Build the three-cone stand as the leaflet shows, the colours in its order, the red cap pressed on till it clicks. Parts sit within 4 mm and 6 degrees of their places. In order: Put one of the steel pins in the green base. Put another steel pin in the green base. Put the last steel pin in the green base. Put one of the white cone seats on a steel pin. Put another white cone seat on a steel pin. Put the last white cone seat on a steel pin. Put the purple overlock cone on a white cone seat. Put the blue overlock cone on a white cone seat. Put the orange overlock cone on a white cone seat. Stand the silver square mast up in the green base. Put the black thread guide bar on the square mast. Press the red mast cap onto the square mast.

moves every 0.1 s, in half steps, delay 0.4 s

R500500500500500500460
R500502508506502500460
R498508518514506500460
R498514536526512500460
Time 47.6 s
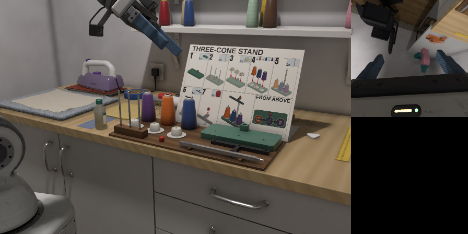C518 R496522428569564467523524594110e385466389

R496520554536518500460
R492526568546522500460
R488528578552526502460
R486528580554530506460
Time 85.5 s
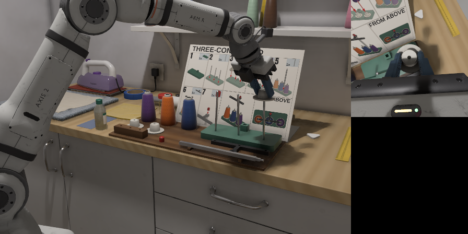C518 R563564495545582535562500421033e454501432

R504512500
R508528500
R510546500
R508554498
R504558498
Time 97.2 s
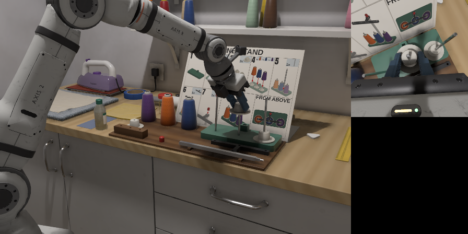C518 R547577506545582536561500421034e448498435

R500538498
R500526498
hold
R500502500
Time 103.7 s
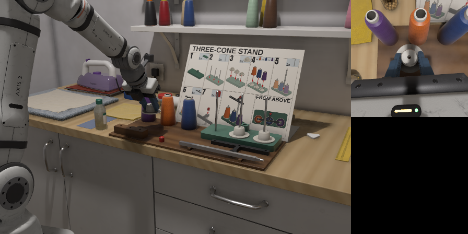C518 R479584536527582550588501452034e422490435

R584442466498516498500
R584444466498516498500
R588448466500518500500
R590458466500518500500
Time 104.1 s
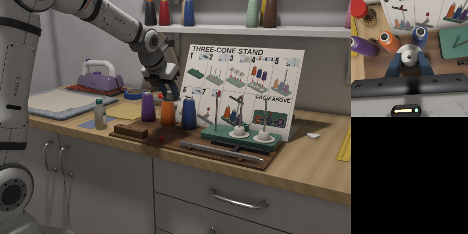C518 R497571529533582547581501442034e425490432

R584478468500516500500
R572500472500514498500
R550514480500510498500
R528520488500506498500
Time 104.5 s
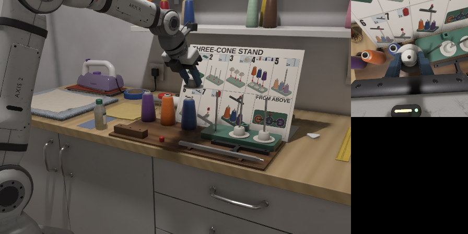C518 R512561523538582542575500434034e430491431

hold
R502506500
hold
hold
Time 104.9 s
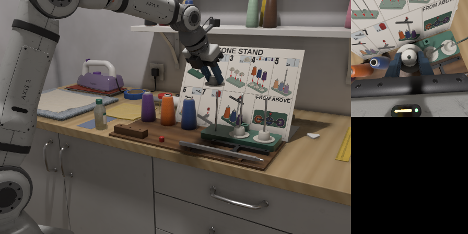C518 R530558516542582538567500425034e436493433

hold
R500500500
R500504500502500500500
R500508500
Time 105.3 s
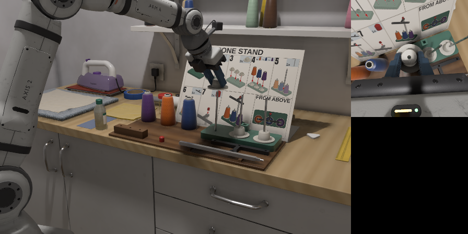C518 R531560516543582537566500425034e437493433

R500510498
R500510500
R500512500
R500512500
R500510500
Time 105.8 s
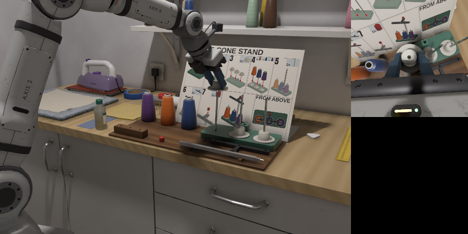C518 R531561516543582538566500425034e437493433

R500510500
R498510500
hold
hold
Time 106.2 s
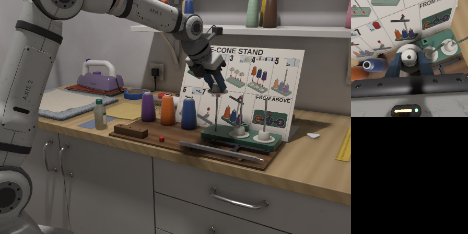C518 R531564516543582538566500425034e437494434

hold
R498514500
R496530502
R496544504
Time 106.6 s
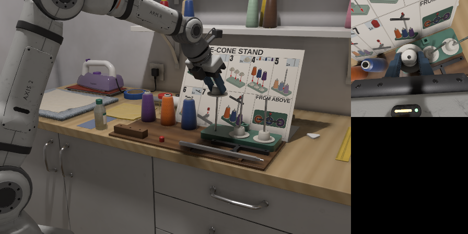C518 R531565516543582538566500425034e437494434

R496552502
R498560500
R500564498
R500566500
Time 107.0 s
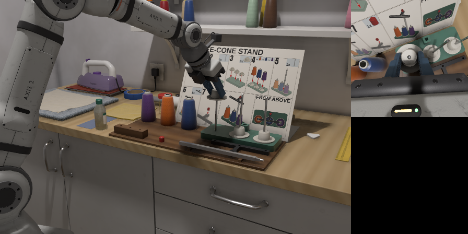C518 R531568516543582538566500425034e438494434

R500564498
R500558498
R500550498
R500538500
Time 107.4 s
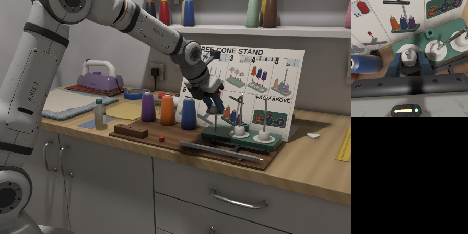C518 R530582516543582538566500425034e440496437

R500524500
R500510500
hold
hold
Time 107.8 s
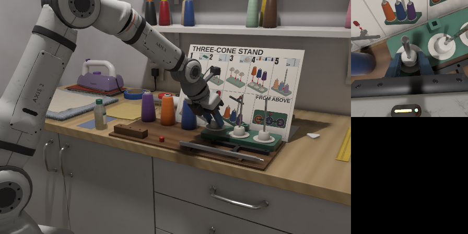C518 R530594516543582538566500425034e444498440

R500500500500500500513
hold
hold
hold
hold
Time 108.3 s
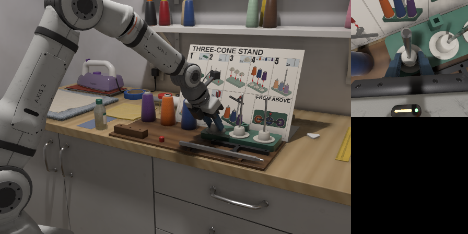C518 R530596516543582538566500425034e445499441

hold
R496494496
R490480490
R472466482500500500516
R452458474500496500500
